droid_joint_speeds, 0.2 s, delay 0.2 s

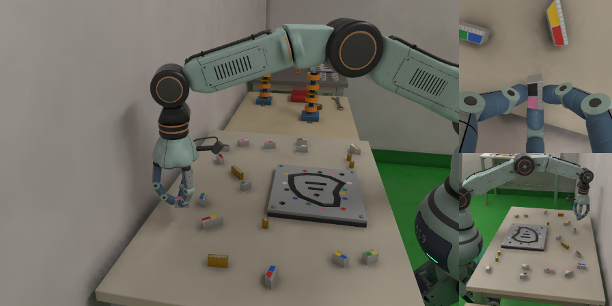R joints -1 50 48 0 73 -65, 647 14 64, 0 0 -100, 40 91 0, 13, tips 0 -16 145, 12 8 146, -11 6 145. Torso joints 231. Base. Camera 574 731 484, -5 -91 -40, -100 5 0

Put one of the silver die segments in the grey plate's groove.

[0.16, -0.59, 1.13, 0.07, -0.54, 1.70, 1.00, 0.000, 0.000, 0.000, 0.005, -0.006, 0.001, 0.000, 0.000, 0.000, 0.000, 0.000, 0.000, 0.00]
